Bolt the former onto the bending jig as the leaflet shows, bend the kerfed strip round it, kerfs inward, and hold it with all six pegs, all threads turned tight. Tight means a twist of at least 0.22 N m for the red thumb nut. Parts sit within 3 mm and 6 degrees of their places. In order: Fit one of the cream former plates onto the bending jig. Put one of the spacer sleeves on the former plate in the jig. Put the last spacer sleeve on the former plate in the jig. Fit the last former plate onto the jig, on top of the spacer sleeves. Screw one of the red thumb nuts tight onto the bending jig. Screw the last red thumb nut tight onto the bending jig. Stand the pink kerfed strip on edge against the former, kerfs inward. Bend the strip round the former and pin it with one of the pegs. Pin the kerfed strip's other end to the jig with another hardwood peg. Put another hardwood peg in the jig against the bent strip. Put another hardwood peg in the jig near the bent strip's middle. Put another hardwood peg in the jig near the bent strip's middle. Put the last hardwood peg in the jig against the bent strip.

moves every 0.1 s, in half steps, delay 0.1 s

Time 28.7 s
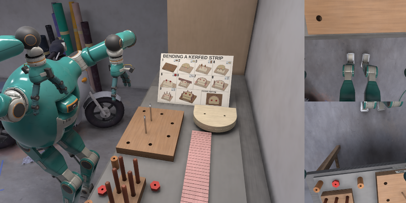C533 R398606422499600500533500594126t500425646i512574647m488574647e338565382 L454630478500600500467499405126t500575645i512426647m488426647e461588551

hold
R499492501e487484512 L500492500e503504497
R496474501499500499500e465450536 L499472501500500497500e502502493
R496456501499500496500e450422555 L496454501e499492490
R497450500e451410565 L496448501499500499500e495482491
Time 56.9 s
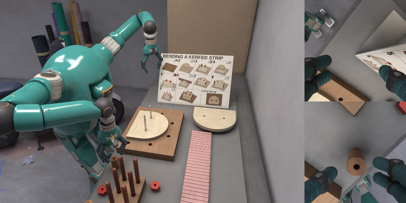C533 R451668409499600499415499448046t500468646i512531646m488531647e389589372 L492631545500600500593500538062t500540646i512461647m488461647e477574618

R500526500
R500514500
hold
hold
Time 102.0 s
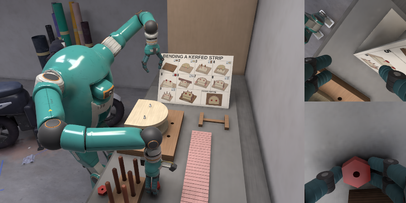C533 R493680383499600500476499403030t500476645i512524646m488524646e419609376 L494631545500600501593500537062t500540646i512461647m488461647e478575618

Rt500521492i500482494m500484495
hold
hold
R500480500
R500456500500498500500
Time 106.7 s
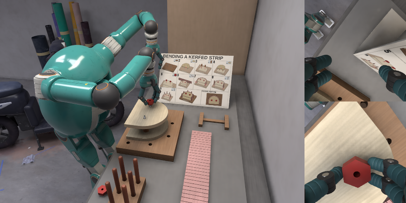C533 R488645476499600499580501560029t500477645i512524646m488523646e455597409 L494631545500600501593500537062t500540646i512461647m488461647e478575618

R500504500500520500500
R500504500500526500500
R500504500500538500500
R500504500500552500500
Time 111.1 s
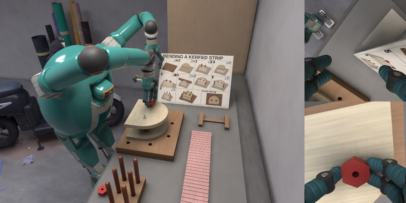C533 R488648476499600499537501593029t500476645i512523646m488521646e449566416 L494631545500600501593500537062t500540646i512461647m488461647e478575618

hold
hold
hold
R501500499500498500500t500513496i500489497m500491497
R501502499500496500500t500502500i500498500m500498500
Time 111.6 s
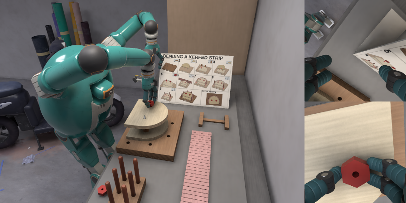C533 R488648476499600499537501593029t500476645i512523646m488521646e449566416 L494631545500600501593500537062t500540646i512461647m488461647e478575618

R501502499500492500500t500499500i500501500m500501500
R501502499500484500500t500498500i500502500m500502500
R501502499500468500500t500497500i500503500m500503500
R501502499500450500500t500496500i500504500m500506500
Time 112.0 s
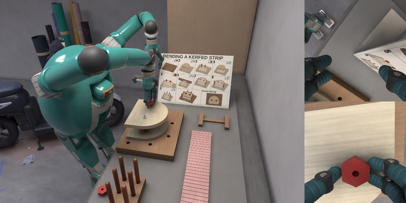C533 R488648476499600499527501596034t500473645i512526646m488523646e449566416 L494631545500600501593500537062t500540646i512461647m488461647e478575618

R501500499500424500500i500504500m500506500
R501500499499402499500i500503500
R501500501499392499500t500499500
R501500501500390500500t500499500
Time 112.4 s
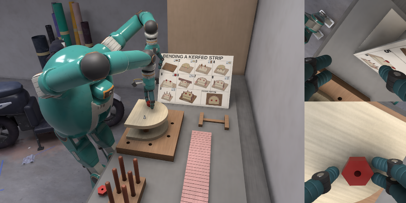C533 R489648476500600499466501594042t500470646i512530646m488529646e450571414 L494631545500600501593500537062t500540646i512461647m488461647e478575618

R501502501500390500500m500500501
R501502501499390499500e507518499
R499500501499390499500
R500500503500392500500
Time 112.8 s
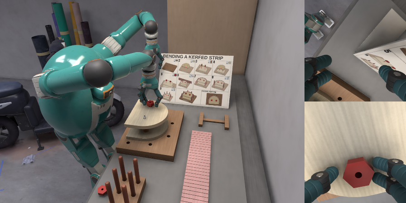C533 R489648476500600499407500538043t500469646i512530646m488530647e451576412 L494631545500600501593500537062t500540646i512461647m488461647e478575618

R499502501500392500500
R500500503500390500500
R499500501500390500500e504514499
R499502501500390500500
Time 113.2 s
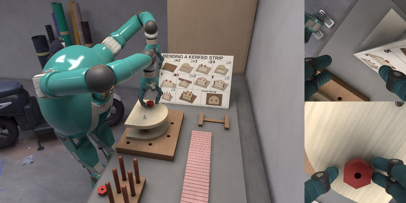C533 R489648477499600499410499457043t500469646i512530646m488530647e453581411 L494631545500600501593500537062t500540646i512461647m488461647e478575618

R499500501500390500500
R499500501500390500500
R500500500500392500500
R497502500500392500500e500510497
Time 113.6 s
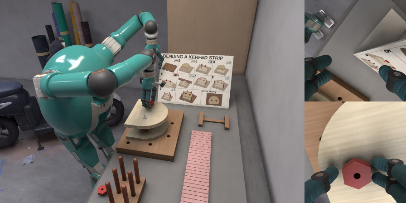C533 R489648477499600499471499404043t500469646i512530646m488530647e454584411 L494631545500600501593500537062t500540646i512461647m488461647e478575618

R497500500501390499500
R497500500501390499500
R499502499500390500500
R499500499500390500500
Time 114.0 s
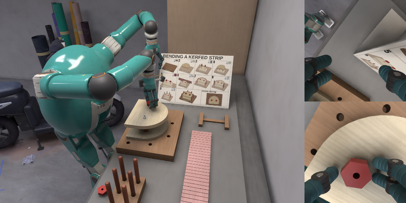C533 R488648477499600499551500414043t500469646i512530646m488530647e454588410 L494631545500600501593500537062t500540646i512461647m488461647e478575618

R499500499500390500500e501510499
R499500499500390500500
R500500497500390500500
R500502497500398500500
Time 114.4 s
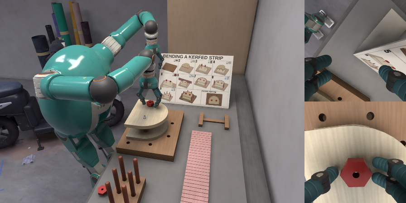C533 R488648476499600499598501480043t500469646i512530646m488530647e454590410 L494631545500600501593500537062t500540646i512461647m488461647e478575618

R500500500500438500500
R500500500500478500500
hold
R500500500
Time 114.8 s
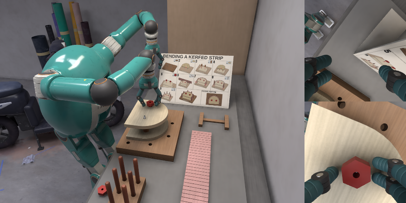C533 R488648476499600499598501519043t500469646i512530646m488530647e454592409 L494631545500600501593500537062t500540646i512461647m488461647e478575618

Rt500504500i500496500m500495500
R499500501500502500500t500510500i500489500m500494500
Rt500505500m500494500
R499500501500504500500i500495500m500494500
R499500501500508500500t500505499i500497499m500496499
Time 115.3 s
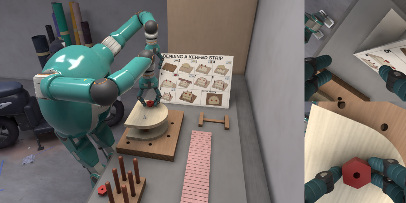C533 R488648476499600499598501518033t500474646i512524647m488525647e454592409 L494631545500600501593500537062t500540646i512461647m488461647e478575618

R499500501500518500500t500514496i500491497m500491497
R499500501500534500500t500521492i500486495m500486495
R500500500500564500500i500485495m500485495e499486501
R501500501500592500500t500519493
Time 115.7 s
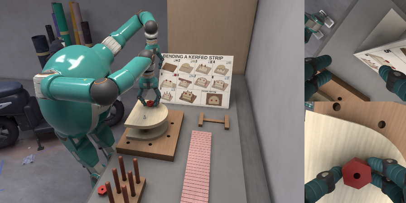C533 R488648477499600499600501503030t500476645i512523646m488524647e454592409 L494631545500600501593500537062t500540646i512461647m488461647e478575618

R501500501500604500500
R501498501500606500500
R501498501500604500500t500518494i500486496
R501500501500604500500
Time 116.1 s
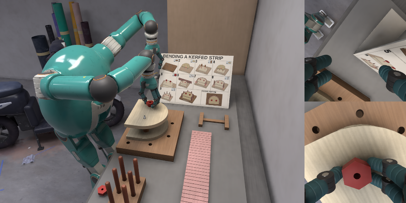C533 R488648477499600499576500435030t500476645i512523646m488524647e454589410 L494631545500600501593500537062t500540646i512461647m488461647e478575618

R501500501500606500500e497482503
R503498500500606500500
R503498500500606500500
R501500499500606500500
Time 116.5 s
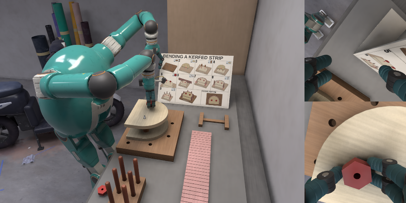C533 R488648477499600499507499400030t500476645i512523646m488524647e454586411 L494631545500600501593500537062t500540646i512461647m488461647e478575618

R501498499500606500500
R501498499500604500500e496482501
R501498499500604500500
R500498500500606500500t500517494i500487496m500486496
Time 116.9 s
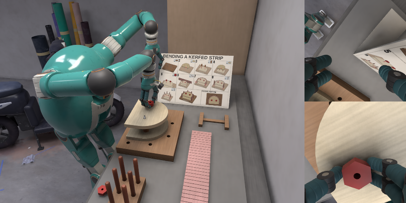C533 R489649477499600499433499426030t500476645i512523646m488524647e453583411 L494631545500600501593500537062t500540646i512461647m488461647e478575618

R500498500500606500500e494478503
R500498500500606500500
R500498500500606500500
R500498500500604500500
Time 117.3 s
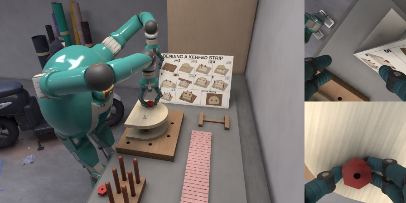C533 R489649476499600499400499497030t500476645i512523646m488524647e452579412 L494631545500600501593500537062t500540646i512461647m488461647e478575618

R500498500500604500500
R500498500500606500500e493474507
R500498500500606500500
R500498500500606500500
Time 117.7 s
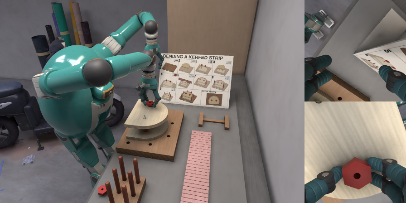C533 R488649476499600499428500569030t500476645i512523646m488524647e451574413 L494631545500600501593500537062t500540646i512461647m488461647e478575618

R501498501501606499500
R500498503501600499500
R500498503501580501500
R501498501501558501500
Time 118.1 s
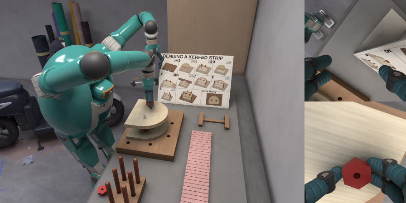C533 R488649476500600499498501600030t500476645i512523646m488524647e450570415 L494631545500600501593500537062t500540646i512461647m488461647e478575618

R501498504500548500500e494474514
R500498506500546500500e480426549 Le500502500
R501498507500550500500e463382598
R501496507501558499500e455382628
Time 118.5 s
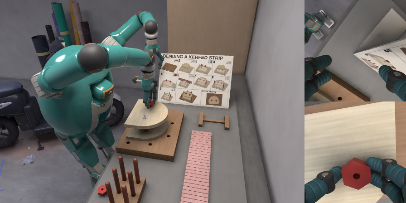C533 R488649476499600499537502593030t500476645i512522646m488523647e448561420 L494631544500600501593500537062t500540646i512461647m488461647e478575618

R503494506501562499500e457410629
R505494506500556497500e466444609
R507494504500532497500i500489497m500488496e481474562
Re491490520
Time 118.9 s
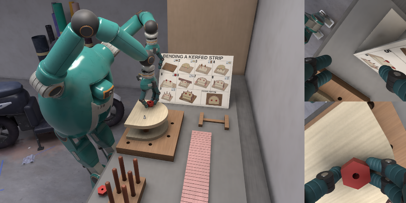C533 R487649476498600498573503568030t500475646i512522646m488522647e439542445 L494631545500600501593500537062t500540646i512461647m488461647e478575618

hold
hold
R501500501500500500500t500517494i500490497m500489496
hold
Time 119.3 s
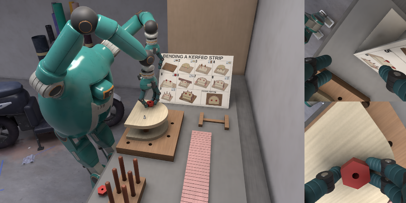C533 R487649476498600498576502565030t500475646i512522647m488522647e438541448 L494631545500600501593500537062t500540646i512461647m488461647e478575618

hold
hold
R500500500500500500500
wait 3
R503496503501496499500t500514495i500491497m500490497
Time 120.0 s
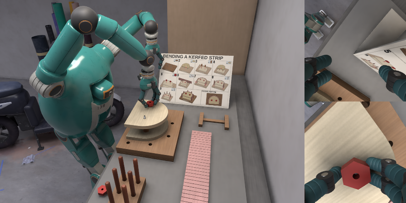C533 R487649476498600498577503564030t500475646i512522647m488523647e438541448 L494631545500600501593500537062t500540646i512461647m488461647e478575618

R504494504501492499500t500506498i500496499m500496499
R507494504500490497500t500499500i500501500m500501500
R506494503500484497500t500499500i500502500m500502500
R503496503501468499500t500499500i500504500m500504500
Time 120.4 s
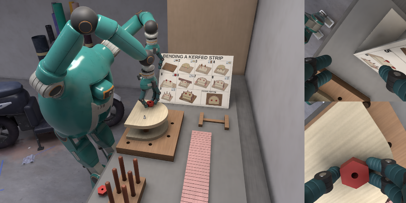C533 R488649476499600499573502569034t500472646i512522647m488523647e438541447 L494631545500600501593500537062t500540646i512461647m488461647e478575618

R501500501500450500500t500499499i500505500m500505500
R503500497499426499500t500498499i500506500m500506500
R501502499497406500500t500498499m500504500
R499502499499400501500t500499500e522536438
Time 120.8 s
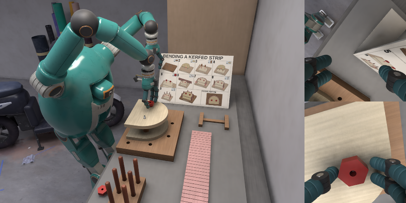C533 R488649476500600499535501594042t500469645i512528647m488529647e440543442 L494631545500600501593500537062t500540646i512461647m488461647e478575618

R501500499500400500500
R503500497499400499500
R500500500499398499500
R499500501499398501500
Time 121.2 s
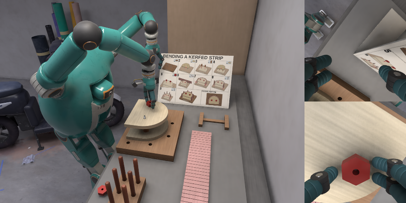C533 R489649476500600499460501592044t500468645i512530647m488530647e443550431 L494631545500600501593500537062t500540646i512461647m488461647e478575618

R500500500499398501500
R501502501499398499500
R501502501499400499500
R499500501500400500500
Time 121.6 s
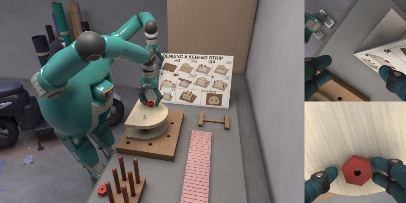C533 R489649476499600499407500537044t500468645i512530647m488530647e446557424 L494631545500600501593500537062t500540646i512461647m488461647e478575618

R499500501500398500500e508524482
R499502501500398500500
R499500501500398500500
R500500500499398499500
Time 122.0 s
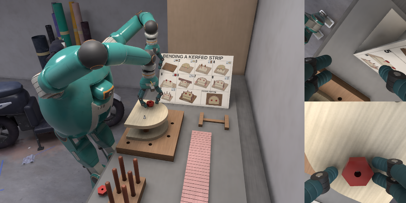C533 R489649477499600499408499462044t500468645i512530647m488530647e448563420 L494631545500600501593500537062t500540646i512461647m488461647e479576618

R499502501499398499500e506518489
R499502501500400500500
R499500501500400500500
R497500500500398500500
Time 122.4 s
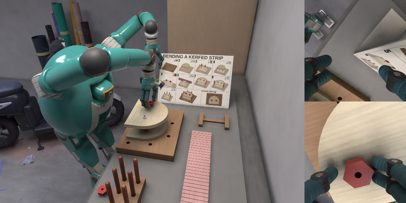C533 R488649477499600499460499408044t500468645i512530647m488530647e450568417 L494631545500600500593500537062t500540646i512461647m488461647e478575618

R497500500500398500500e505520490
R499500499500398500500
R499500499500398500500
R499502499500398500500e503518492
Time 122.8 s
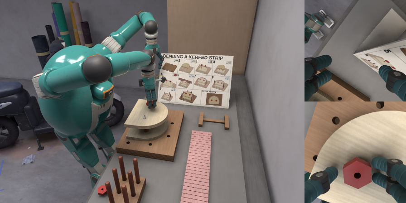C533 R488648477499600499536499407044t500468645i512530647m488530647e451573414 L494631545500600501593500537062t500540646i512461647m488461647e478575618

R499500501500398500500
R499500499500398500500
R499502499500406500500
R499500499500442500500
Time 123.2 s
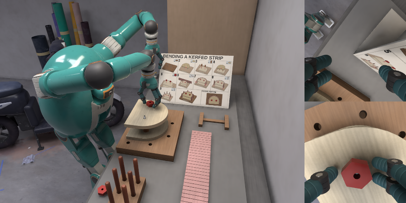C533 R488649477499600499591501458044t500468645i512530647m488530647e452578412 L494631545500600501593500537062t500540646i512461647m488461647e478575618

R500500500500480500500
R500500500500496500500
hold
hold
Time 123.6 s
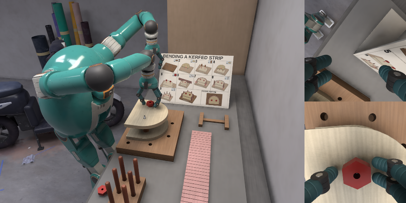C533 R488649477499600499597501475044t500468645i512530647m488530647e452579411 L494631545500600501593500537062t500540646i512461647m488461647e478575618

R500500500500502500500t500504500i500496500m500496500
Rt500511500i500495500m500490500
R500500500500504500500i500495500m500495500
R500500500500508500500t500505500i500495500m500499500
R500500500500518500500t500499500i500495500e497488503
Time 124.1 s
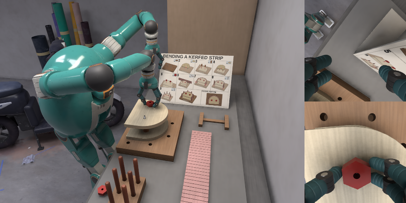C533 R488649477499600499596501473033t500476646i512526647m488526647e452579411 L494631545500600501593500537062t500540646i512461647m488461647e478575618

R500500500500534500500t500505498i500497499m500494498
R500500500500566500500t500513496i500493498m500489497
R500500500500592500500t500516495i500491497m500487497
R501500501500602500500
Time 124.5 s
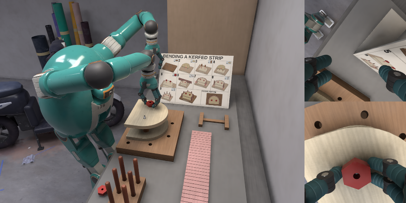C533 R488649477499600499584500446031t500477645i512524647m488526647e452577412 L494631545500600501593500537062t500540646i512461647m488461647e478575618

R501500501500606500500i500490497e495476510
R501498501500606500500t500515495m500487497
R501498501500606500500i500489496m500486496
R501500501500606500500e495476513
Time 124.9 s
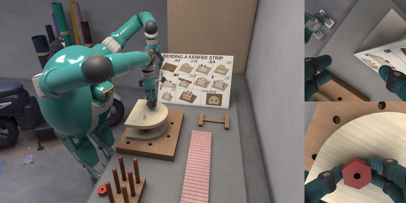C533 R488649477499600499521499402030t500477645i512524647m488525647e451573414 L494631545500600501593500537062t500540646i512461647m488461647e478575618

R501498501501606501500i500489497
R501498501501606501500
R501498501500606500500t500516494i500488497m500485496
R501498501500606500500e491472517
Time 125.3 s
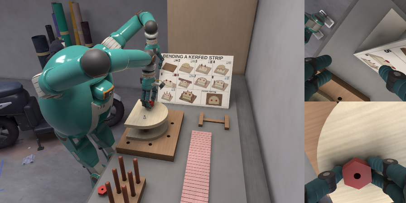C533 R488649477499600499444498417030t500478645i512524646m488525647e450568416 L494631545500600501593500537062t500540646i512461647m488461647e478575618

R501498501501606499500
R501498501501606499500
R501498501500604500500e490468521
R501498501500604500500
